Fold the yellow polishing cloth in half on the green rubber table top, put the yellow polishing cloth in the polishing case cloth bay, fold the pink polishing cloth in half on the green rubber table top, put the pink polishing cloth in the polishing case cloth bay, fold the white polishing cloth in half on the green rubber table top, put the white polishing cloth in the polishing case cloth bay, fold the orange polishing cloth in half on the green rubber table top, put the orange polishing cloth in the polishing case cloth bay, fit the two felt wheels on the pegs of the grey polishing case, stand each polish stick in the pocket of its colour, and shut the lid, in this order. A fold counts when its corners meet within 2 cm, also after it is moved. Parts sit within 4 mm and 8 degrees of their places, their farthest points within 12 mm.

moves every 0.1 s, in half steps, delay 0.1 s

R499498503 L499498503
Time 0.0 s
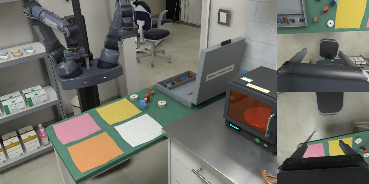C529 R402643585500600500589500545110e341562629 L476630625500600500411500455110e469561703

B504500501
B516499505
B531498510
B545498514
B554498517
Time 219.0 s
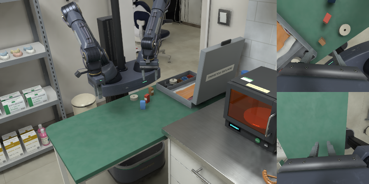C529 R435662539500600500446500584027e404563600 L501675606501600500402501519066e526562654

L425500463
L428500464
L432510465
L443520471
L465532484
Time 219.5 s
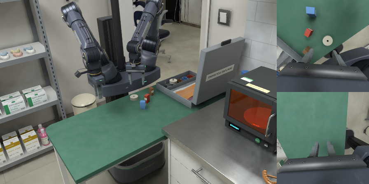C529 R435662539500600500446500584027e404563600 L482677596501600500402501519066e514566642

L484540493
L497534499
L501524502
L501512504
hold
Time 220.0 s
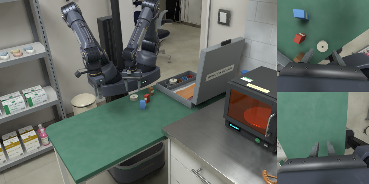C529 R435662539500600500446500584027e404563600 L478685594500600500402500519066e511569636

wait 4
L501498504
hold
hold
hold
L501510502
L501522502
L501530502
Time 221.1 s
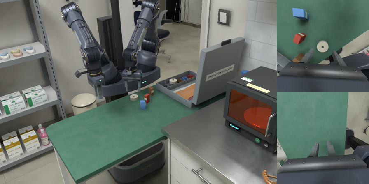C529 R435662539500600500446500584027e404563600 L478686594500600500402500519066e510570635

L503532501
L503534501
L503532501
L501530502
L501524502498500501500
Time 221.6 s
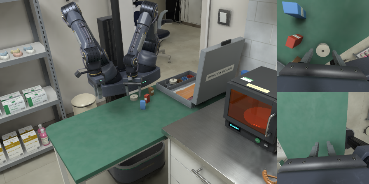C529 R435662539500600500446500584027e404563600 L479695594500600500402500519066e507574629

L501514502
hold
hold
L501498502500502500495
hold
hold
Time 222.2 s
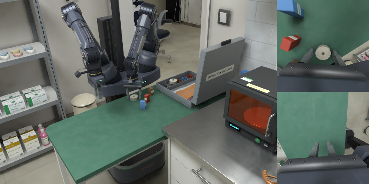C529 R435662539500600500446500584027e404563600 L479698593500600500402500519066e507575628

hold
L499500503500500500495
hold
L501498504500500500495
L501498504
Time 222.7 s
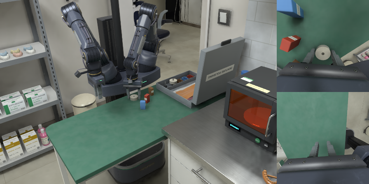C529 R435662539500600500446500584027e404563600 L478698593500600500402500519051e507575628

L501500502498500501495
hold
L501500502500500500495
hold
hold
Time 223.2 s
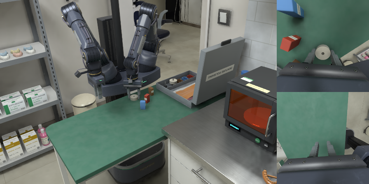C529 R435662539500600500446500584027e404563600 L479698594500600500402500520050e507575628

L501488502
L501476502
L501460502
L501446502
L503434503500498500500
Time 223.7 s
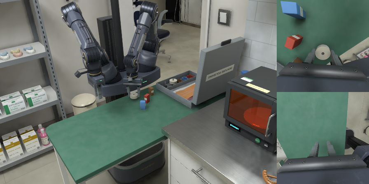C529 R435662539500600500446500584027e404563600 L479693593500600500402500520050e509572631

L514428507
L534440515
L556458521
L571478526
L576494528
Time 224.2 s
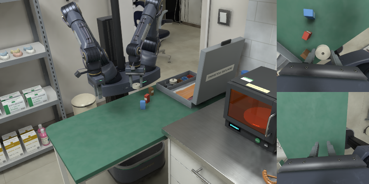C529 R435662539501600500446500584027e404563600 L487677596500600500402500519050e520564645

L576502530
L576502530
L576500528
L576500528
L576502528
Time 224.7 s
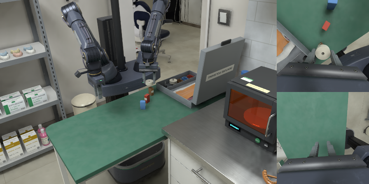C529 R435662539501600500446500584027e404563600 L508677603500600500402500519050e531563655

L574502529500498500500
L569500526
L558500522
L543500517
L527500513
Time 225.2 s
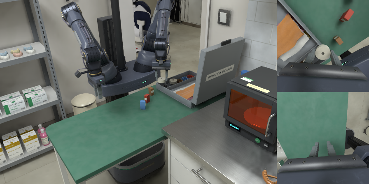C529 R436662539500600500446500584027e404563600 L524678609499600500402499518050e536562662

L512500508
L503500503
hold
hold
hold
hold
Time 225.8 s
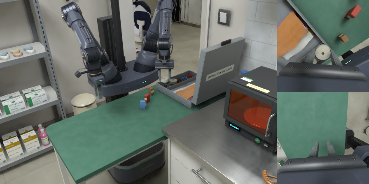C529 R436662539500600500446500584027e404563600 L528678611500600500402500518050e537562664

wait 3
L502500510
L502502521
L505504528
L506506530
L505508528500502500500
L504510526
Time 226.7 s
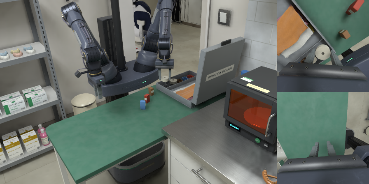C529 R436662539500600500446500584027e404563600 L529679615500600500402500518050e538562667

L503514518
L501518508
L500512504
L499504503
hold
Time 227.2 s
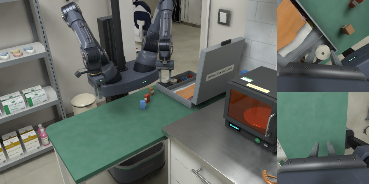C529 R436662539500600500446500584027e404563600 L529683619500600500402500519050e538562666

hold
L501500502
L501502502
hold
L499504503
L499506503
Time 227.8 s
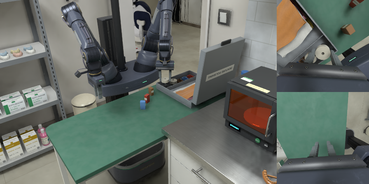C529 R436662539500600500446500584027e404563600 L529684619500600500402500519050e538562665

L501508502
L501508502
L501508502
L499508503
L499510503
